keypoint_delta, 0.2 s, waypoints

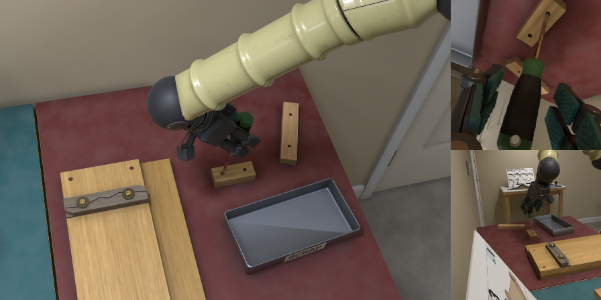R 98 938 690, 52 78 34, -55 0 83, 60. Base. Camera 1099, 7 82 57, 100 -8 0

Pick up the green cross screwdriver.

R516487510474520485472521483 B500500500
